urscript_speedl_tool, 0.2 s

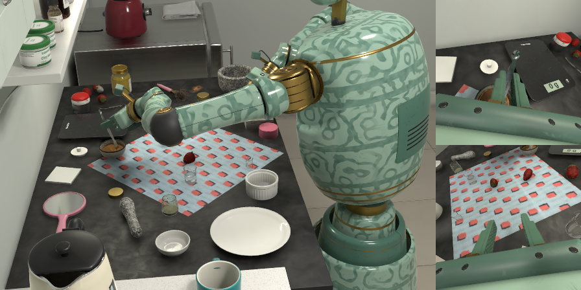R 49 911 1858, -69 56 -46, -56 0 83, 44. L -367 920 1766, -78 50 39, 45 0 89, 11. Base. Camera 1016, -2 49 87, 100 3 0

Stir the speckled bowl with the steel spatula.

speedl(in_tool([0.000, 0.000, 0.000, 0.00, 0.00, 0.00]), a=5) # right
rq_move(152) # right
speedl(in_tool([0.037, -0.009, 0.062, 0.00, 0.00, 0.00]), a=5) # left
rq_move(240) # left
set_base([0.000, 0.000, 0.00])
